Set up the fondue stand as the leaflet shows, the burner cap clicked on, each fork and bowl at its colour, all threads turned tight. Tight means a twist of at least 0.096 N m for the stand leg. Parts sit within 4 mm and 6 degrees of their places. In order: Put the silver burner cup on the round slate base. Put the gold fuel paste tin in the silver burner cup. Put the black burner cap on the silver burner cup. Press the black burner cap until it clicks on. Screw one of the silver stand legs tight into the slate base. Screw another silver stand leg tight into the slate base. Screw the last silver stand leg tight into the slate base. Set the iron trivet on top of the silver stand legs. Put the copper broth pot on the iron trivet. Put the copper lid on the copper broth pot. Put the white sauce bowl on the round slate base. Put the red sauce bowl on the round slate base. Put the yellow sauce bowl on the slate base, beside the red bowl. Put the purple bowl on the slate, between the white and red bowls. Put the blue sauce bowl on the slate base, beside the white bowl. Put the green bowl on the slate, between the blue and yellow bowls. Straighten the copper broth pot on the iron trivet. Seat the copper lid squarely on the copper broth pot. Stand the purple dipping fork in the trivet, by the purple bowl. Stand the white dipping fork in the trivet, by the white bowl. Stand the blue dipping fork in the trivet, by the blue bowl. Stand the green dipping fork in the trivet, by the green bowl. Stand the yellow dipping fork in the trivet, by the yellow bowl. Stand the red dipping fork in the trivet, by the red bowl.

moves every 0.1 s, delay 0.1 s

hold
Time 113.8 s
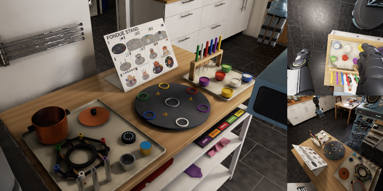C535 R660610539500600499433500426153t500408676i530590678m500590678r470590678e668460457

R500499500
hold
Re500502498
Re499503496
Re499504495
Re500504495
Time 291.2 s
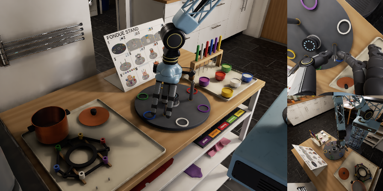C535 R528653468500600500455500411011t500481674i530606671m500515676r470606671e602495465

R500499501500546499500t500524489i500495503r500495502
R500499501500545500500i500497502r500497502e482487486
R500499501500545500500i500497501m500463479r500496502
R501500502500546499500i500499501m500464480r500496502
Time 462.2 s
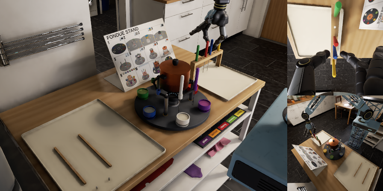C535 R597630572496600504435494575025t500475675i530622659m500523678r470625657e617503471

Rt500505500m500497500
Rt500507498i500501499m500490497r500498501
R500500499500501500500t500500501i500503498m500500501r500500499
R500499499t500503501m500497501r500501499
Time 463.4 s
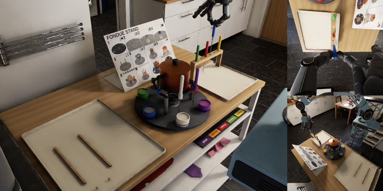C535 R596597572496600505434494575007t500484675i530611668m500514677r470606672e616491461

R499448498i500492505r500502498
R497459494i500492505m500469484e501489488
R492468479i500492505e500481479
R487473463e497470468
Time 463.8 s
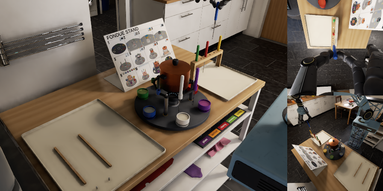C535 R595578568496600505434494575007t500484675i530601674m500514677r470602674e616483454

R481476450e495465460
R478481446e494466456
R477485445i500501499e492469456
R475486444e491472456
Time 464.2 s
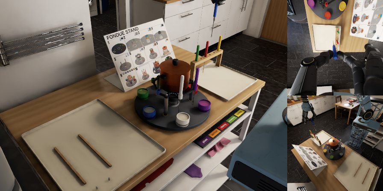C535 R586569546496600505434494575007t500484675i530598676m500514677r470602674e613468434

R472488444e491475457
R470490446i500498500e491479459
R467492448e491483462
R464493449i500496501r500506496
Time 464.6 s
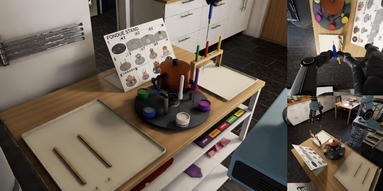C535 R572565522496600505434494575007t500484675i530597675m500514677r470602674e609458415

R461495450
R459497452
R457499455
R455501458
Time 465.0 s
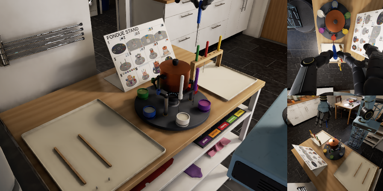C535 R555564501497600505434494575007t500484675i530595676m500514677r470603674e604453401

R453504460
R452508461
R452514463
R454519466
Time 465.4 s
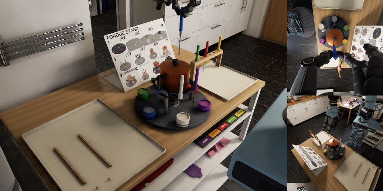C535 R534567484497600505434494575007t500484675i530595676m500514677r470603674e600453397

R460530471
R468539477e489506520
R482545487
R494546496
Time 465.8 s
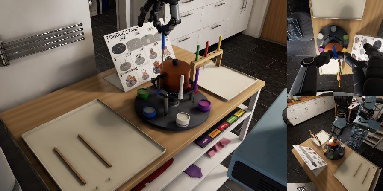C535 R520583474497600505434495575007t500484675i530595676m500514677r470603674e595455404

R499538499
R501525500
R501513500
R501507500
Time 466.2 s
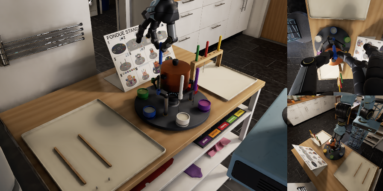C535 R520595474497600504434494575007t500484675i530595676m500514677r470603674e592458411

hold
R500501500
hold
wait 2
R498504500
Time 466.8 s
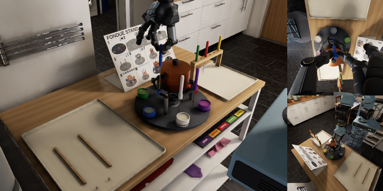C535 R520596474497600505434494575007t500484675i530595676m500514677r470603674e592458411

R497508501
R498508501
R499505501
R500505500
